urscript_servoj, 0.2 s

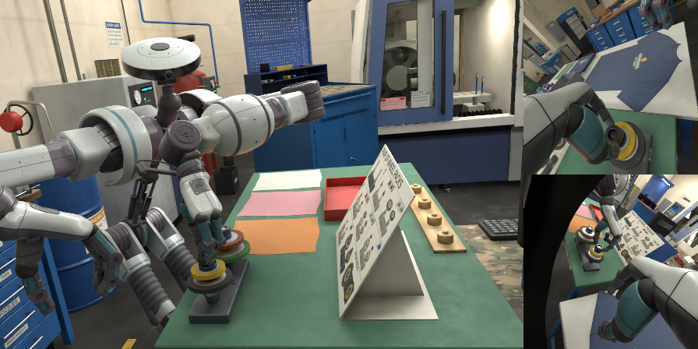R joints -11 94 54 80 127 -92 -74, 582 -656 224, 0 -1 -100, 32 95 -1, 58, tips 21 18 154, 30 97 155, 6 97 155. L joints 129 -4 -91 101 61 -82 85, 574 -356 147, -1 0 -100, -92 40 1, 19, tips 18 -29 153, 26 -81 155, 9 -56 87. Torso joints 384. Base. Camera 1184 -946 546, -57 77 -28, 82 57 -11
servoj([-0.1999, 1.6432, 0.9373, 1.4016, 2.2144, -1.6098, -1.2860]) # right
rq_move(130) # right
set_thumb([0.021, 0.018, 0.154]) # right
set_index([0.030, 0.097, 0.155]) # right
set_middle([0.006, 0.097, 0.155]) # right
servoj([2.2520, -0.0619, -1.5961, 1.7644, 1.0636, -1.4251, 1.4834]) # left
rq_move(215) # left
set_thumb([0.018, -0.029, 0.153]) # left
set_index([0.026, -0.081, 0.155]) # left
set_middle([0.009, -0.056, 0.087]) # left
set_torso([0.384])
set_base([0.000, 0.000, 0.0000])

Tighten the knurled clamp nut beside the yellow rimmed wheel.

rq_move(129) # right
set_thumb([0.022, 0.018, 0.154]) # right
rq_move(251) # left
set_thumb([0.013, -0.044, 0.151]) # left
set_index([0.032, -0.067, 0.152]) # left
set_middle([0.009, -0.056, 0.086]) # left
set_base([0.000, 0.000, 0.0003])
